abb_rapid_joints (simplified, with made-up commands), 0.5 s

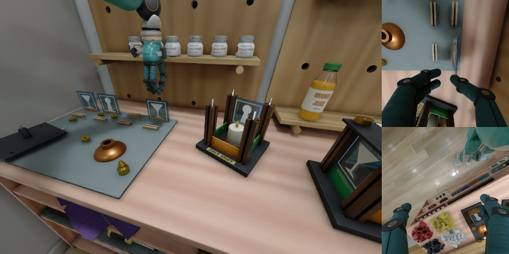R joints 112 108 -75 133 122 -98 -39, 270 -326 386, 0 0 -100, 0 100 0, 126, tips 0 -75 146, 12 74 147, -12 74 147. L joints 73 89 -79 85 -80 72 37, 447 506 163, 1 0 -100, 90 44 1, 17, tips 0 18 146, 12 -16 146, -12 -16 147. Torso joints 480. Base. Head 45 32. Camera 171 63 316, 60 60 -53, 71 -71 0
T_ROB_R: MoveAbsJ [111.9,108.3,-75.0,133.0,121.5,-97.5,-39.1], v10, fine, tool0;
T_ROB_R: g_MoveTo 126.1;
T_ROB_R: Set_thumb [0.0,-74.9,145.6];
T_ROB_R: Set_index [11.5,73.6,146.7];
T_ROB_R: Set_middle [-11.5,73.6,146.7];
T_ROB_L: MoveAbsJ [72.7,89.0,-78.7,85.1,-80.0,72.0,37.4], v10, fine, tool0;
T_ROB_L: g_MoveTo 16.8;
T_ROB_L: Set_thumb [0.0,17.7,145.7];
T_ROB_L: Set_index [11.5,-16.1,146.3];
T_ROB_L: Set_middle [-11.5,-16.3,146.6];
Set_torso [480.2];
Set_base [0.0,0.0,0.0];
Set_head [45.0,32.0];

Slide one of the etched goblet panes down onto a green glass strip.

T_ROB_R: MoveAbsJ [112.0,108.3,-75.0,133.0,121.5,-97.6,-39.1], v10, fine, tool0;
T_ROB_L: MoveAbsJ [71.0,86.6,-81.3,75.3,-77.8,68.3,31.8], v150, fine, tool0;
T_ROB_L: Set_thumb [0.0,17.8,145.7];
T_ROB_L: Set_index [11.5,-16.2,146.2];
T_ROB_L: Set_middle [-11.5,-16.1,146.5];
Set_base [-0.1,0.1,0.0];
Set_head [44.8,32.0];
